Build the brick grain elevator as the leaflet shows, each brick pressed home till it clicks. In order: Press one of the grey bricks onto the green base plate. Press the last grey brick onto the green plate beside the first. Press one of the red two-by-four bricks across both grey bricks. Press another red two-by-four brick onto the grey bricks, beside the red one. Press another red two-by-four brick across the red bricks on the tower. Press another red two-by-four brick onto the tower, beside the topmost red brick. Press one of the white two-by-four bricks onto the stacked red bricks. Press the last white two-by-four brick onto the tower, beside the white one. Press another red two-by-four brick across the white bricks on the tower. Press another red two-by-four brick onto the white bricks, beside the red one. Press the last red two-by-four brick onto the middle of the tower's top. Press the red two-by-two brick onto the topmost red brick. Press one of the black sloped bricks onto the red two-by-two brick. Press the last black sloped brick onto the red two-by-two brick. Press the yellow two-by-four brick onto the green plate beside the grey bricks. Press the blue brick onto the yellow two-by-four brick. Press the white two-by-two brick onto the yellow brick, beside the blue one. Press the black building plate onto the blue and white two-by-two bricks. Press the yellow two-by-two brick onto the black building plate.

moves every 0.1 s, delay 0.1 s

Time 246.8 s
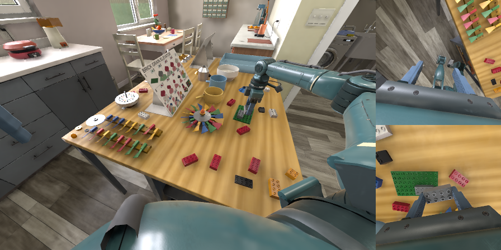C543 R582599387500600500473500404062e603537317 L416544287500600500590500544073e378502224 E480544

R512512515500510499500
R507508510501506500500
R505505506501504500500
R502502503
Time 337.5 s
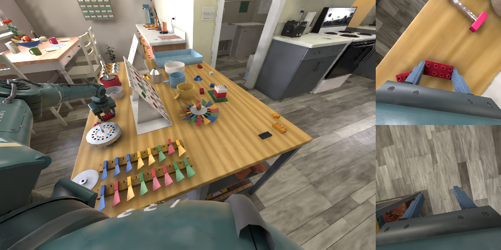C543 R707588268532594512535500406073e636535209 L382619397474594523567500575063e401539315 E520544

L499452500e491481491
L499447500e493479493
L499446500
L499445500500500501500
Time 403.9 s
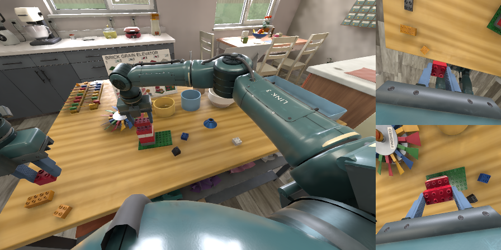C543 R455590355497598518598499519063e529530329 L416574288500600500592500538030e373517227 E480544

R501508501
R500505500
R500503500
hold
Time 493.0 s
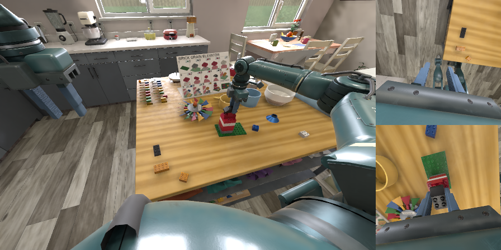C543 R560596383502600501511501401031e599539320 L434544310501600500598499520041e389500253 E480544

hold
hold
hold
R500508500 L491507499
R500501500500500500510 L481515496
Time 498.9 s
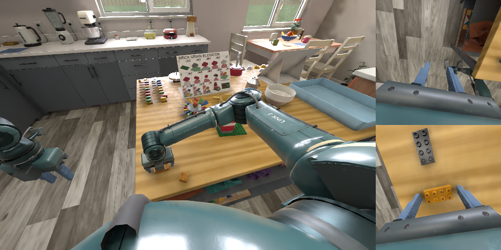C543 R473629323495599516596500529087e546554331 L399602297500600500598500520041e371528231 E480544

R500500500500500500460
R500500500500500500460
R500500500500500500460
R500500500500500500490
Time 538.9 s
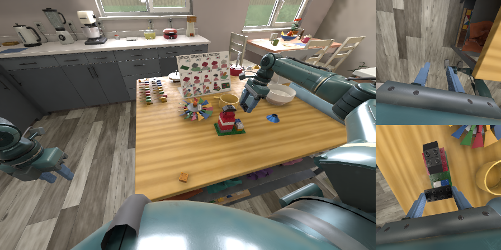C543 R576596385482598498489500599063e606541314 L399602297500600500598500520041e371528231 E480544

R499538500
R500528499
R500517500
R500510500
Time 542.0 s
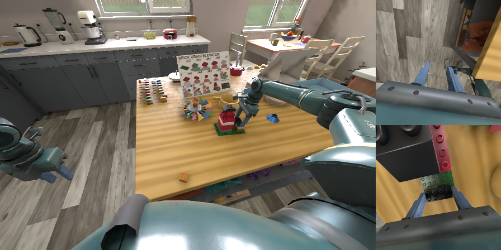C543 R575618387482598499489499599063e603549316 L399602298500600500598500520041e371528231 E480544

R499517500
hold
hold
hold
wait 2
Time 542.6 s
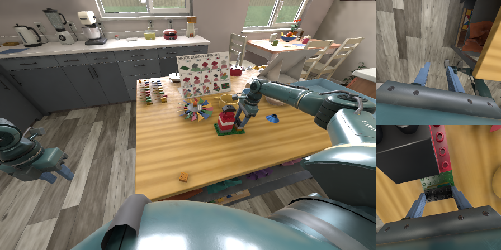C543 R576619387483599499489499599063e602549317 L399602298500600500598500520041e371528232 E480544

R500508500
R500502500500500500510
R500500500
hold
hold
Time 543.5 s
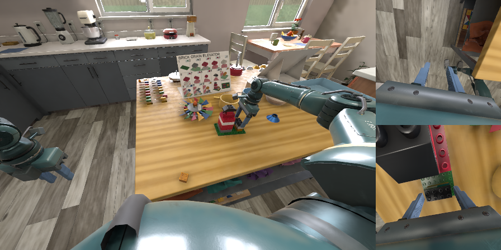C543 R575617386483599499489499599073e603548315 L399602297500600500598500520041e371528231 E480544

R500452500
R499446500
R497446498500499500483
R490450490500495500500
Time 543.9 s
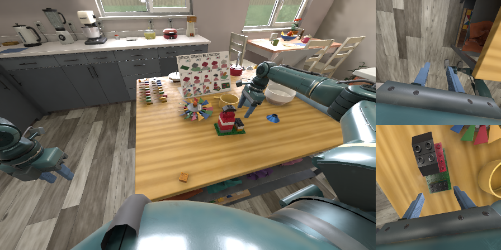C543 R575598386483599499489499599073e605541315 L399602297500600500598500520041e371528231 E480544

R480458480499491500500
R470473471499487500500
R464487465500484500500
R461496461499482500500
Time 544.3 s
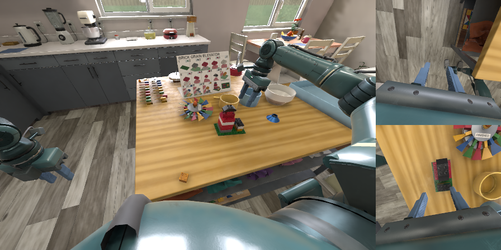C543 R568581379483599497477499597056e607537313 L399602297500600500598500520041e371528231 E480544

R460499460499482501500e503499498
R459501460499482501500e500499501
R460501460499482501500e497499504
R459501460499482500500e493500507
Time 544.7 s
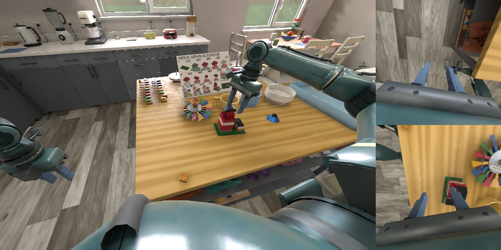C543 R551580362485599493453499588056e609537311 L399602297500600500598500520041e371528231 E480544

R460500461500482500500e490500509
R460500461499482501500e487501511
R460500461499482501500e484500514
R460500461499482500500e479500517
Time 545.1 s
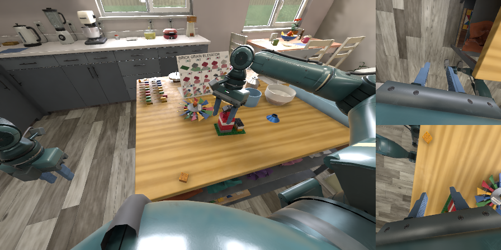C543 R534580346487599489432499573056e605537315 L399602297500600500598500520041e371528231 E480544

R461501461500482500500e476500518
R462507462499483501500e473501518
R464515463499484501500
R468527468499486500500
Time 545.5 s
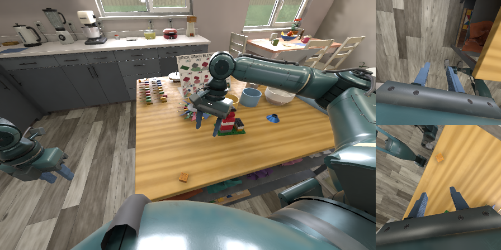C543 R517581330491599486415500553056e595537322 L399602297500600500598500520041e371528231 E480544

R473537474500488500500
R479544479500490501500
R484547483500492501500
R487546486500494500500
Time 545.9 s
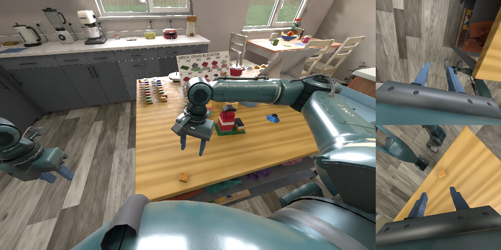C543 R506595318494598484407500537056e584543327 L399602297500600500598500520041e371528231 E480544

R488543487500494500500
R490533490e487513502
R493523493500497501500e491508501
R495513497e494506500
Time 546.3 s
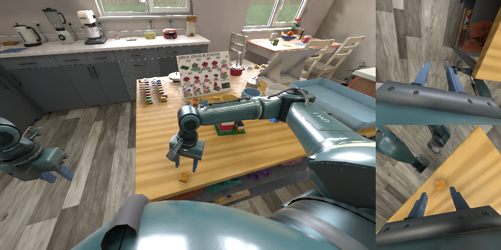C543 R501611313495598483404500529056e577552329 L399602297500600500598500520041e371528231 E480544

R497509497500499500500
R499504499500499500500
hold
R500500500
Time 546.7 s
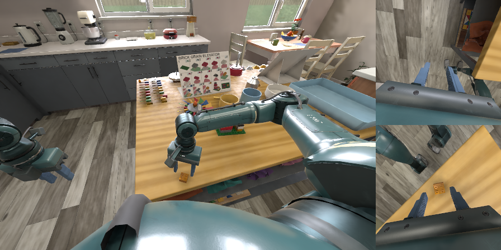C543 R499617311495598483404500527056e575554329 L399602297500600500598500520041e371528231 E480544

hold
hold
R500509499500501500500
R499518499
R499523499
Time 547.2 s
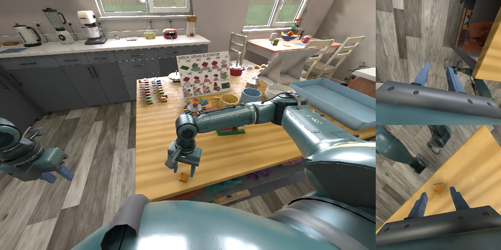C543 R499620311495598483404500527056e575555328 L399602297500600500598500520041e371528231 E480544

R499522500
R499518499
R500513500
R500507500
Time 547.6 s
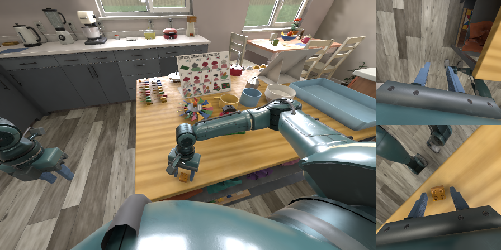C543 R498628311495598483404500527056e574559328 L399602297500600500598500520041e371528231 E480544

hold
hold
R500499500500501500460
R500499500500501500460
R500500500500500500460
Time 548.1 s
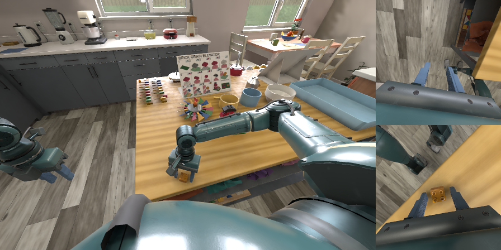C543 R499629311495598483404500528053e574560327 L399602297500600500598500520041e371528231 E480544

R500500500500500500460
R500500500500500500465
hold
hold
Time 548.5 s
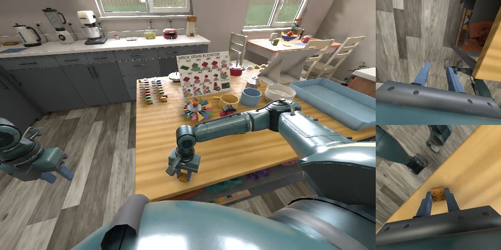C543 R498629311495598483404500528030e574560327 L399602297500600500598500520041e371528231 E480544

hold
R503488503500501500500
R506474506500502500500
R508460509500504500500
R511453511500505499500
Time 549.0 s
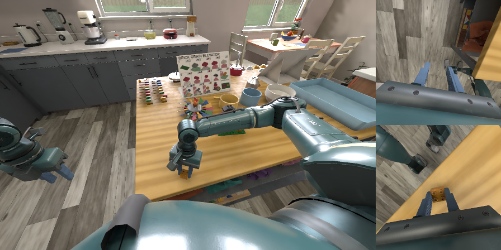C543 R500622313494598483405500530030e576557327 L399602297500600500598500520041e371528231 E480544

R512447512500505499500e516471501
R512445512500505500500e516471499
R512445513500505500500e514472498
R514447514500506500500
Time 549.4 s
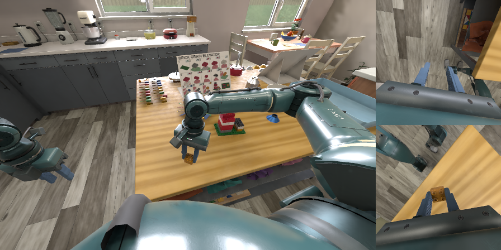C543 R505600318493599484407499537030e583547327 L399602297500600500598500520041e371528231 E480544

R519452519500509499500
R525458526500512499500
R532472533500514500500
R538486537500516500500
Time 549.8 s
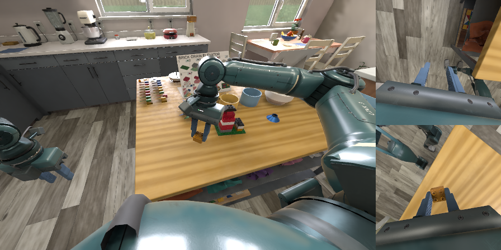C543 R514580327491599486413499550030e591537325 L399601297500600500598500520041e371528231 E480544

R541495540500518500500
R541499541500518500500e525497481
R541501541500518499500
R541501541501518499500
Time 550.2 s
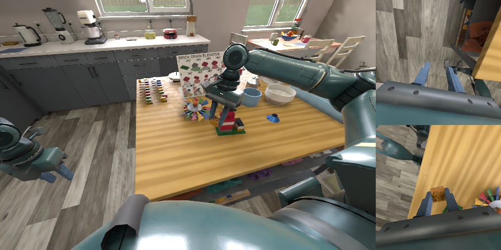C543 R531577343487598488429499570030e603536317 L399602297500600500598500520041e371528231 E480544

R541501541501518499500
R541500541501518500500
R541500541501519500500
R541500541501519500500
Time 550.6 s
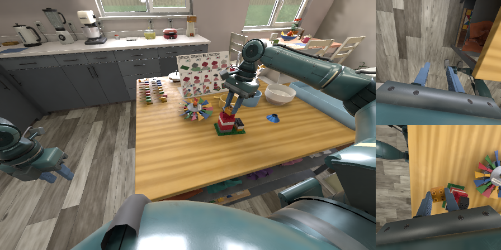C543 R549578360484598492450499587030e608536312 L399602297500600500598500520041e371528231 E480544

R541501541501518499500
R541503540501517499500e496497504
R539511538500517499500
R535522535500516500500
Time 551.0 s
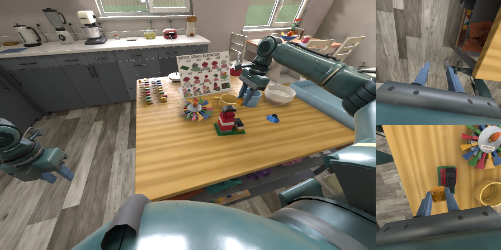C543 R566579377483598496474499597030e608537312 L399602297500600500598500520041e371529231 E480544

R524538525501511500500
R513548514501506499500
R504552505
R500549501
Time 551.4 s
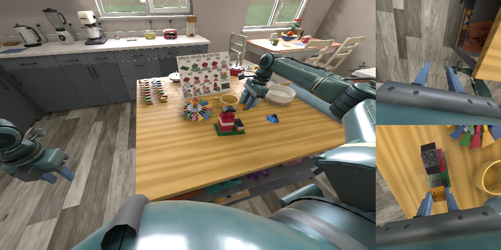C543 R576596386483599499489499599030e605541315 L399603297500600500598500520041e371528231 E480544

R500539500
R499528500e498505501
R499517500
R500510500
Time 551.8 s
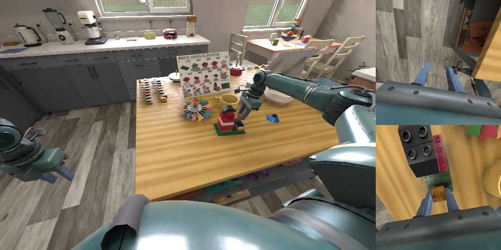C543 R575610386483599499488499599030e604545315 L399602297500600500598501520041e371528231 E480544

hold
R500502500
hold
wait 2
R499503499500501501500
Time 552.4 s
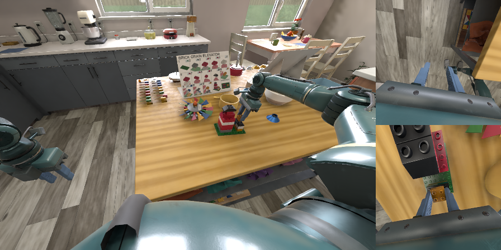C543 R575612386483599499488499599030e604545315 L399602297500600500598500520041e371528231 E480544

R499507499500501502500
R499507499500501502500
R500506500
R500504500
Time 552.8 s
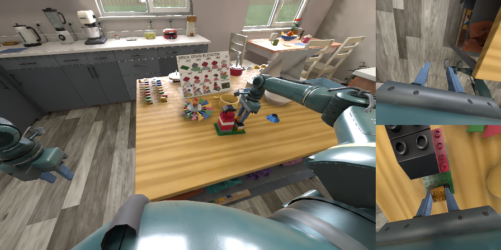C543 R575614386481598499490499599030e604546315 L399602297500600500598500520041e371528231 E480544

hold
R500501500
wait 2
R499500501
R499500500
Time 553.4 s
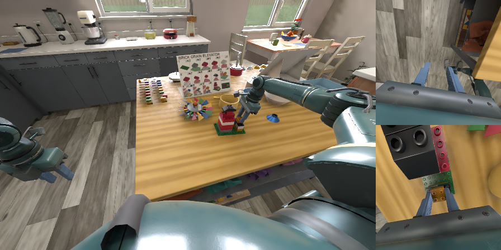C543 R575615386481598499490499599030e604547315 L399602297500600500598500520041e371528231 E480544

R499500499
hold
R500502500
R500507501
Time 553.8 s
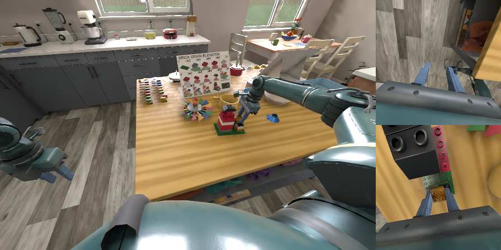C543 R575615386481598499490499599030e604547315 L399602297500600500598500520041e371528231 E480544

R499513501
R499515500
R499515500
R499516500
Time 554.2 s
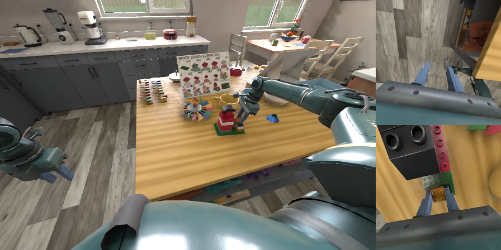C543 R575616387481598499490499599030e603548316 L399602298500600500598500520041e372528232 E480544

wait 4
R500508500
R500501500500500500511
R500500499
hold
